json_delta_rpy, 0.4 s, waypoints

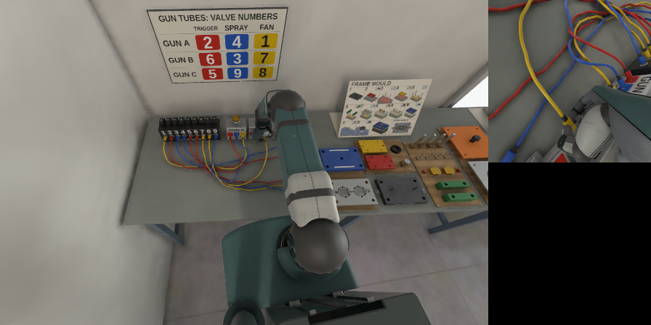R 666 -75 43, 15 -61 -78, 9 79 -60, 2, tips 17 34 106, 18 57 108, 6 45 62. Base. Head -10 59. Camera 7 161 948, 51 -9 -86, -17 -98 0

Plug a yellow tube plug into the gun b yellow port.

{"arm": {"position": {"x": 1.8, "y": 0.0, "z": 1.2}, "rotation": {"roll": -1.3, "pitch": -5.2, "yaw": 4.3}, "grip": 0.00, "thumb": {"thumb_x": 0.3, "thumb_y": 5.6, "thumb_z": -2.4}, "index": {"index_x": 1.4, "index_y": -7.1, "index_z": -4.1}, "middle": {"middle_x": 0.0, "middle_y": 0.0, "middle_z": -0.1}}, "base": {"forward": -0.1, "left": 0.0, "turn_left": 0.0}, "head": {"pan": -0.2, "tilt": 0.0}}
